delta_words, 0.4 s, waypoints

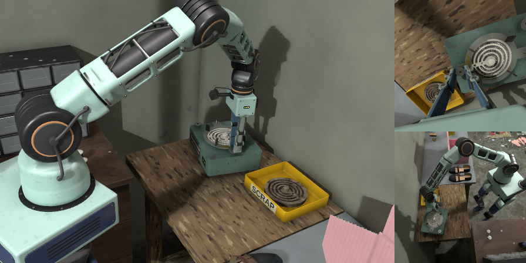R 153 680 1086, -1 100 0, -27 0 96, 25. Base. Camera 792, 2 51 86, 100 -5 0

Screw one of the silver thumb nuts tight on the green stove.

R right 0 cw 12 close 25 B500500500
